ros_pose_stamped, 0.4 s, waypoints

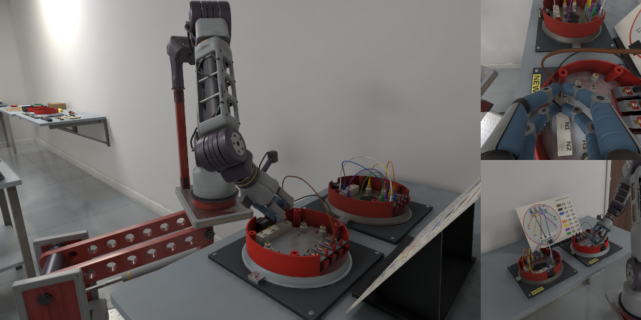R 366 -403 81, 64 22 -73, 35 -94 3, 0, tips 18 -7 146, 18 8 146, -18 6 146, -18 -8 147. Base. Camera 23 -1037 414, 34 90 -27, 93 -36 -2
pose: {position: {x: 0.3656, y: -0.4028, z: 0.0809}, orientation: {x: -0.915, y: -0.170, z: -0.361, w: 0.053}}
gripper: {position: 0.0000}
thumb: {thumb_x: 0.0181, thumb_y: -0.0074, thumb_z: 0.1465}
index: {index_x: 0.0184, index_y: 0.0084, index_z: 0.1462}
middle: {middle_x: -0.0184, middle_y: 0.0061, middle_z: 0.1462}
ring: {ring_x: -0.0184, ring_y: -0.0084, ring_z: 0.1466}
base: {forward: 0.0000, left: 0.0000, turn_left: 0.000}

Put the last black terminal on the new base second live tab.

pose: {position: {x: 0.3665, y: -0.4028, z: 0.0772}, orientation: {x: -0.915, y: -0.169, z: -0.361, w: 0.058}}
gripper: {position: 0.0002}
thumb: {thumb_x: 0.0181, thumb_y: -0.0076, thumb_z: 0.1466}
index: {index_x: 0.0184, index_y: 0.0082, index_z: 0.1462}
middle: {middle_x: -0.0184, middle_y: -0.0453, middle_z: 0.0938}
ring: {ring_x: -0.0184, ring_y: 0.0446, ring_z: 0.0942}
base: {forward: -0.0001, left: 0.0000, turn_left: 0.000}
